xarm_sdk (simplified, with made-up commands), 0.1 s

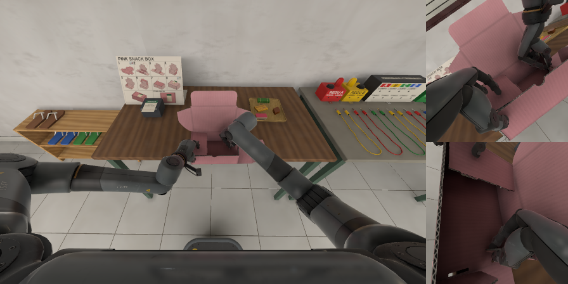R 595 -86 811, -2 -23 -97, 64 74 -19, 0, tips 9 33 123, 23 43 122, 6 45 64, -14 43 55. L 508 86 861, 35 -14 -93, -92 11 -37, 27, tips 17 -17 123, 26 -76 124, 6 -44 66, -13 -42 58. Base. Head 0 52. Camera 121 1 1426, 62 0 -78, 0 -100 0
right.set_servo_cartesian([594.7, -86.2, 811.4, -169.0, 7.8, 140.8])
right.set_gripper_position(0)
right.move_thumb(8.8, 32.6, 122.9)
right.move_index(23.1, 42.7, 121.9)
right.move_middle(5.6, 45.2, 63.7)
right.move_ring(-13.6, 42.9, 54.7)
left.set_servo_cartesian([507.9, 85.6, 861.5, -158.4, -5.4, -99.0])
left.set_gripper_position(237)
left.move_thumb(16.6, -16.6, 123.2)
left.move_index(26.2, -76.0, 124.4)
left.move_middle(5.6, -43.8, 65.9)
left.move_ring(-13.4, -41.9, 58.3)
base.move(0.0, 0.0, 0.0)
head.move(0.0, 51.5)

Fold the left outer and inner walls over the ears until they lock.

right.set_servo_cartesian([591.6, -89.4, 794.3, -167.9, 5.9, 140.4])
right.move_thumb(18.8, 56.5, 115.5)
right.move_index(22.7, 29.6, 114.7)
right.move_middle(5.6, 45.2, 63.8)
right.move_ring(-13.3, 41.7, 56.8)
left.set_servo_cartesian([510.7, 85.3, 853.8, -166.3, -6.6, -97.7])
left.set_gripper_position(200)
left.move_thumb(16.7, -18.9, 123.0)
left.move_index(25.2, -71.4, 124.2)
left.move_middle(5.6, -43.8, 67.5)
left.move_ring(-13.4, -41.4, 59.8)
